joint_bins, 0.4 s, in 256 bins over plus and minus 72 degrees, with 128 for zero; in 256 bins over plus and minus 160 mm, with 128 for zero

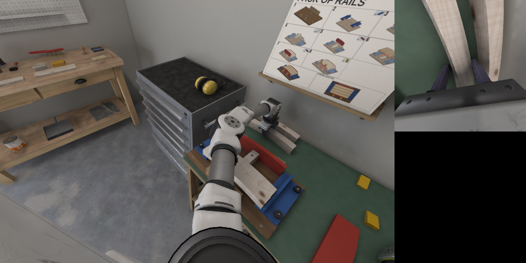R joints -17 87 106 47 82 54 88, 991 -109 36, 34 -18 -93, 82 -44 38, 53. Torso joints 669. Base. Head 22 45. Camera 245 30 663, 66 27 -71, 37 -93 0

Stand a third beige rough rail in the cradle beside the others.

124 133 132 137 124 148 125 121 128 128 128 128 128 128
